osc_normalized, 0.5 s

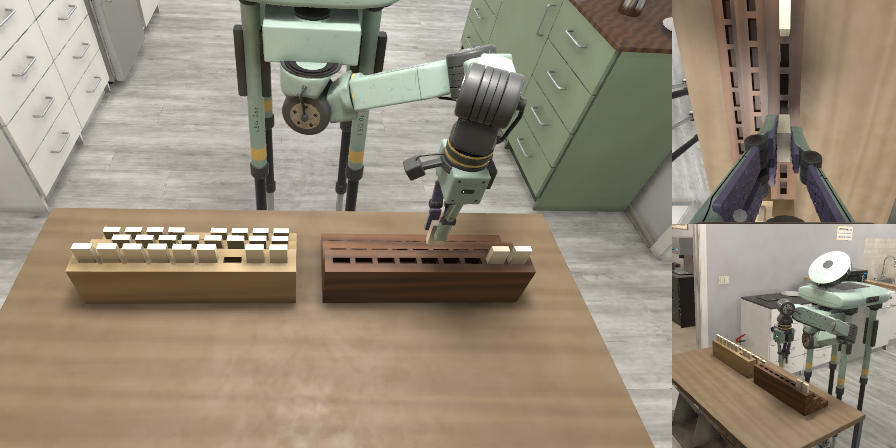R 643 212 195, 0 0 -100, 100 1 0, 11. Base. Camera 1135 -19 742, -67 8 -74, 4 100 7

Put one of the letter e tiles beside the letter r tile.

[-0.002, 0.468, -0.218, 0.000, 0.000, 0.000, 0.99, 0.000, 0.000, 0.000]
